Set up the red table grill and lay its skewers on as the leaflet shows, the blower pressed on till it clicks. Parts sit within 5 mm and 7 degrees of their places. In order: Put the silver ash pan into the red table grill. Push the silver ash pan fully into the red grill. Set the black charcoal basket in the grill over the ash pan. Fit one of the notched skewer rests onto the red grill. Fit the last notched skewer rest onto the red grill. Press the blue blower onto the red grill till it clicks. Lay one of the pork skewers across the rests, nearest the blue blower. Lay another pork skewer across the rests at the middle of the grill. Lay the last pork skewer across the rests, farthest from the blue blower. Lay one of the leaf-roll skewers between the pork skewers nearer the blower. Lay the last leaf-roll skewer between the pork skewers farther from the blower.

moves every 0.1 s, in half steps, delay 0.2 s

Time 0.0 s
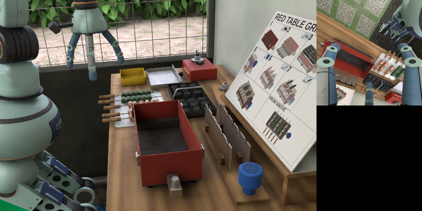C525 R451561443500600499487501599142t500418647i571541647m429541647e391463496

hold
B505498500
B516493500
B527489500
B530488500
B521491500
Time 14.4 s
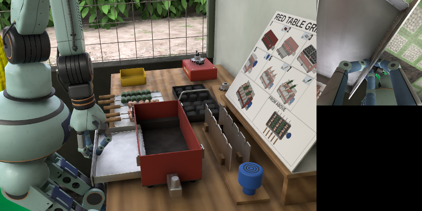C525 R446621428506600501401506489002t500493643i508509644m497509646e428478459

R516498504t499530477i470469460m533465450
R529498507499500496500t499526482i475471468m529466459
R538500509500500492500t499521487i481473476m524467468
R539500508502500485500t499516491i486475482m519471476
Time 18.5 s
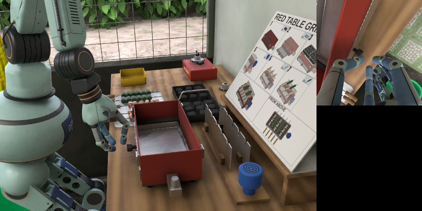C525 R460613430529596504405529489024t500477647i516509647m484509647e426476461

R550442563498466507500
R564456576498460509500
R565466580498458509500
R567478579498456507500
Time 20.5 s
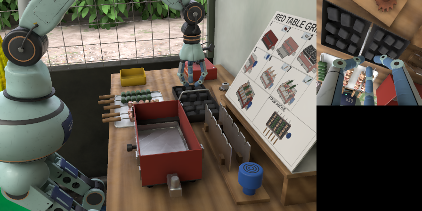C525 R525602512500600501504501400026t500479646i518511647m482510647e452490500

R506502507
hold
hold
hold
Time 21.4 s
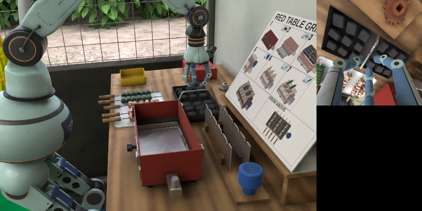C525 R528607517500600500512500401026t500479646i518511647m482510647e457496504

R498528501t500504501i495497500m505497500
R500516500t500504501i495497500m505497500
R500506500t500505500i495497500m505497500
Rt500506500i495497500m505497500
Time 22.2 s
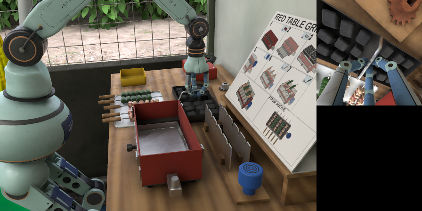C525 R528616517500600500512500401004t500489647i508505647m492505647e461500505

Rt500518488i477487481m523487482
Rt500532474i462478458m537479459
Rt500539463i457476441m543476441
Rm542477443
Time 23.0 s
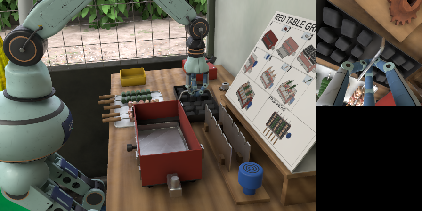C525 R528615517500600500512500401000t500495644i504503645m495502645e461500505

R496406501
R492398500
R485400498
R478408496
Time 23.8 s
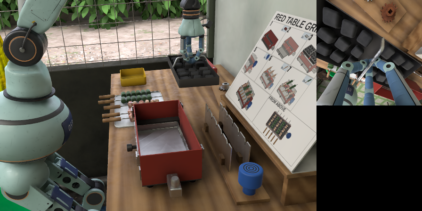C525 R523580516500600500513500401000t500495644i504503645m495502645e446483502

R455490454
R454496444
R455496433500500500500
R456494423
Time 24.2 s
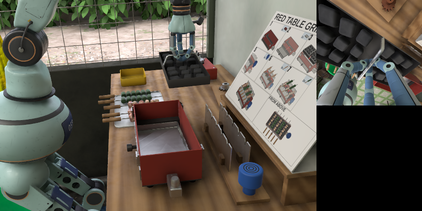C525 R513577508500600500513500401000t500495644i504503645m495502645e437477499

R458494412
R462494407
R465494402
R467496399
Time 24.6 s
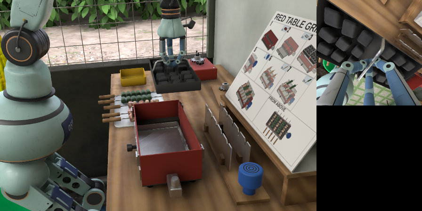C525 R504577490500600500513500401000t500495644i504503645m495502645e429472494

R466496397
R469496399
R471496398
R474496401
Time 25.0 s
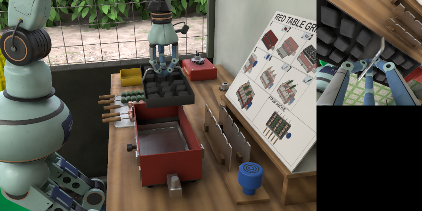C525 R497577468500600500513500401000t500495644i504503645m495502645e425470488

R476496409500500500500
R478496417
R480498427
R483502438
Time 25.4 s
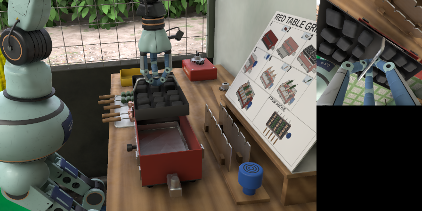C525 R491577447500600501513501401000t500495644i504503645m495502645e424470483

R488508449
R492518461
R495528472
R495528483
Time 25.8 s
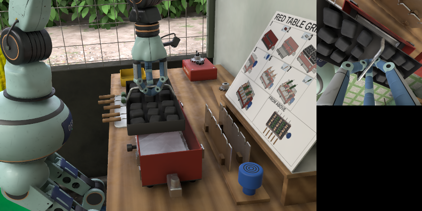C525 R488578434500600500513500401000t500495644i504503645m495502645e426472478

R497520490
R499508496
hold
hold
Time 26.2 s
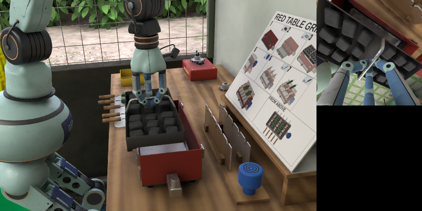C525 R487584430500600500513500401000t500495644i504503645m495502645e429474474

hold
hold
R518500504500498500500
R533506508500496500500
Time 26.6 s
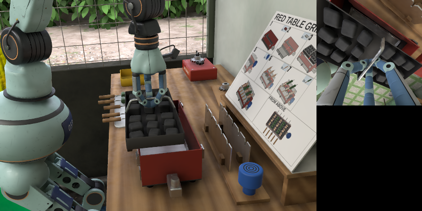C525 R487585430500600500513500401000t500495644i504503645m495502645e429474474

R536514509500496500500
R529516507
R515518502500498500500
R505518503
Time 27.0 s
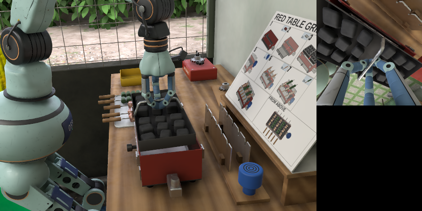C525 R493587432500600500515500401000t500495644i504503645m495502645e433476473

R498512509
R495502514
R497498513
R499502511
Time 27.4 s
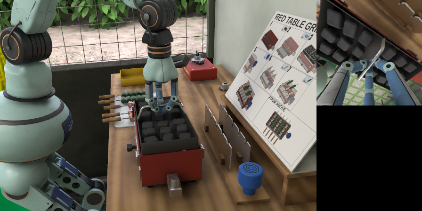C525 R494591433499600500516500401000t500495644i504503645m495502645e436478472

R501510502
R500514494
R498508494
R499500498
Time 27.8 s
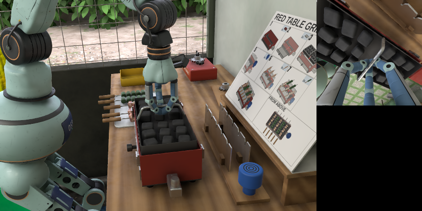C525 R494593434500600500516500401000t500495644i504503645m495502645e436478473

hold
hold
R499516498
R499534498
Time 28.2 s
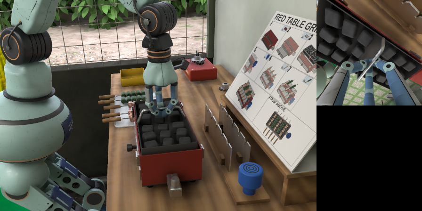C525 R494594433500600500516500401000t500495644i504503645m495502645e437479472

R499540498
R500536500
R500528500
R500518500
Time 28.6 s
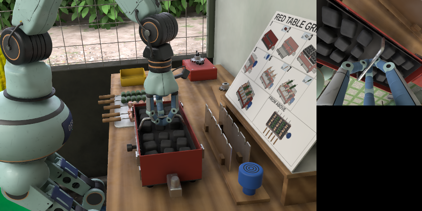C525 R494601433499600500516500401000t500495644i504503645m495502645e440481470

R498508501
R498500501
hold
hold
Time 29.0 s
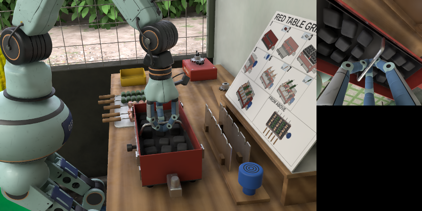C525 R494605433500600500516500401000t500495644i504503645m495503645e442483469

R500502500t500532471i461477450m539478451
Rt500516487i476486477m524486477
Rt500494500i502501497m498501497
Rt500486502i513507501m488507501
Rt500487503i512507502
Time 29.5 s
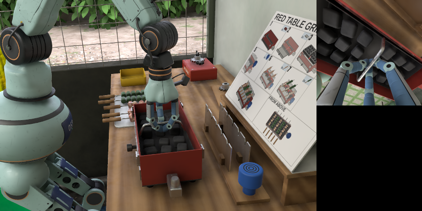C525 R494605433500600500516500401000t500494644i505503645m495503645e442484469

Rm491506503
Rt500497501
hold
R500488500
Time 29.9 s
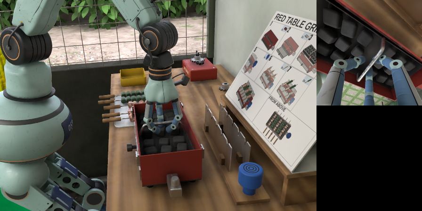C525 R494605433500600500516500401022t500480647i516509646m484509646e442484469

R500466500
R504448501500492500500t500505498i495497498m505497498
R511444501500478500500t500517492i480488488m520488488
R521456503500460500500t500528483i467481474m534480473
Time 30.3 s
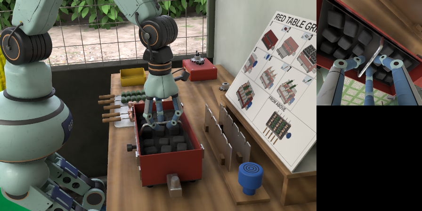C525 R494600433500600500517500401024t500480647i517510647m483510647e440482470

R532478504500440500500t500529480i466481468m534480467
R539496506502430499500t500491505i509506506m491506506
R541502506502426499500t500489505i511507507m489507506
R540502504500426500500m490506506
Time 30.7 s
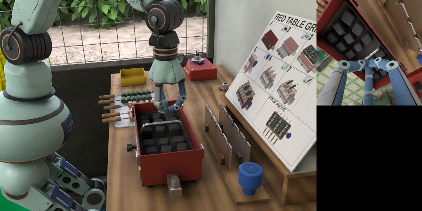C525 R500593434500600500550500414000t500493641i505502640m495502640e439480472

R541500506499424498500
R539500506499424498500t500499501
R538502504500426500500
R541504506502424499500
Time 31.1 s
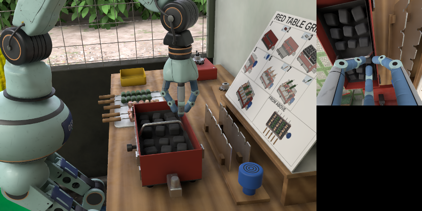C525 R509593435500600500589500454019t500482646i515508646m485508647e443484471

R539506506502426499500t500501500i499500500m501501500
R538506504499426498500
R538508504499424498500
R539512506500424500500
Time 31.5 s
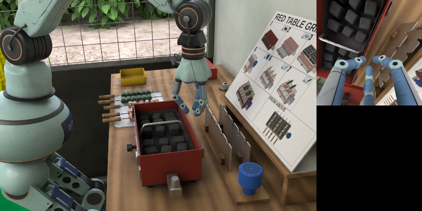C525 R517594436500600500600500508019t500483647i515509646m485508647e449489470

R541514506502426499500
R541514506502426499500
R539512506499426498500
R535510505499434498500
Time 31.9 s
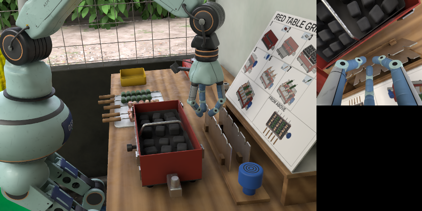C525 R526596437499600500580500560018t500483646i515508646m486509647e454495469

R526508503500448500500
R515506502500468500500
R506502500499488498500
hold
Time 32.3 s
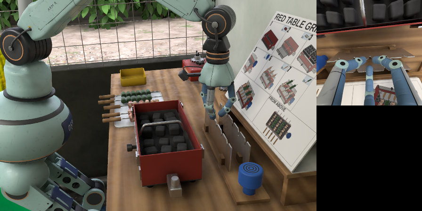C525 R533598438499600500546500589018t500483646i515508646m486509647e459501469

hold
hold
hold
R501518502500498500500
R501536502
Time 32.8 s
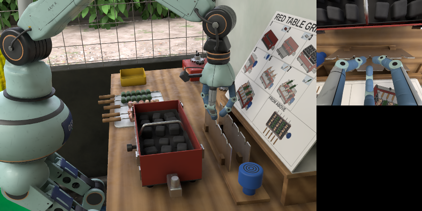C525 R533598438500600500543500590018t500483646i515508646m486509647e459501469

R501542502
R500538500
R498532501
R498526501
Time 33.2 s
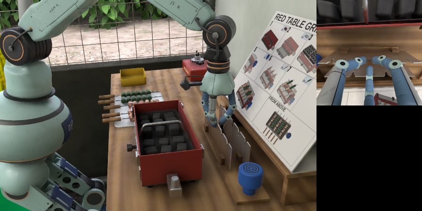C525 R533606439500600500542500591018t500483646i515508646m486509647e461504469

R501516502
hold
R500500500
hold
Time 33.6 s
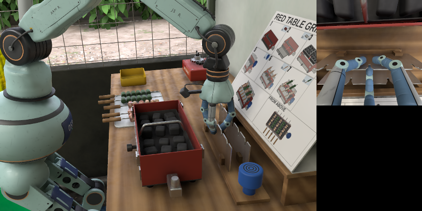C525 R533610439500600500542500591018t500483646i515508646m486509647e462506468

hold
R496500499
R491500498
R489500499
R487500499
R487498499
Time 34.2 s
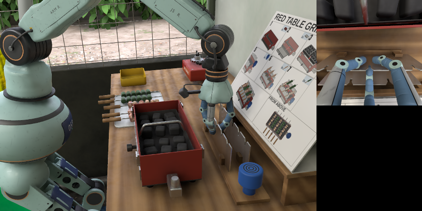C525 R532610439500600500542500591018t500483646i515508646m486509647e462505468

R487500497m500499500
R489500497
R487500497502498501500
R487500497m504496498
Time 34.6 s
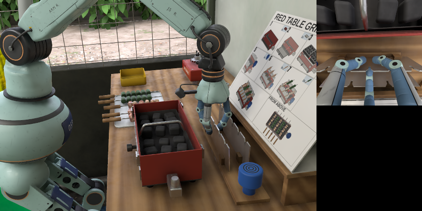C525 R530610438500600500542500591020t500483646i515508646m483510648e461503468

R485502498m507495497
R485502498m509494496
R485502498m510493495
R485502498m510493495
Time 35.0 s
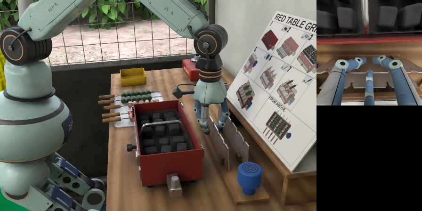C525 R527610438500600501542499591023t500483647i515508646m479512649e459502468

R487502497m510493496
R491502498m510493496
Rm509493496
hold
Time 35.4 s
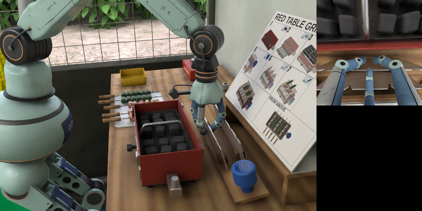C525 R525610438500600501542499591020t500483647i515508646m483510647e458500468

Rm507494497
hold
R506500500
R515500500m505495497
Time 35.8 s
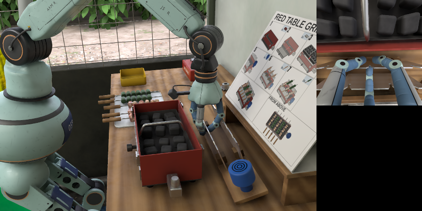C525 R525610438500600501542499591017t500483647i515508646m486508646e458500468

R517502502
R518502504m504496498
R515500502
R513500501
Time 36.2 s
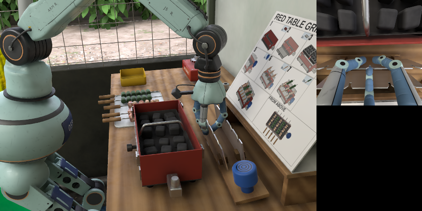C525 R528610438500600501542499591017t500483647i515508646m487507646e460502468

R511500501
R511500501m503498498
R511500501m501500499
R511500501m497503501
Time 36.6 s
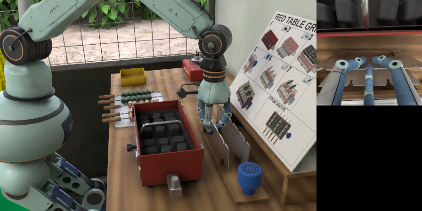C525 R531610438500600501542500591015t500483647i515508646m489505645e461505468

Rm496504502
Rm496503502
hold
hold
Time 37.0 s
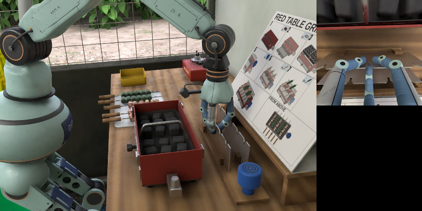C525 R532610439500600501542500591016t500483647i515508646m488507645e462506468

hold
R497510490500500492500
R493520483502498483500
R490524480501498481500
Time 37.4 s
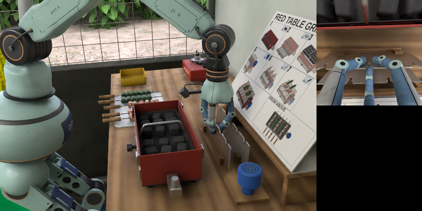C525 R533610439501600501542499591018t500483647i515508646m486508646e462506468

R491524482502498483500
R495526489501498489500
R499524496
R501516502
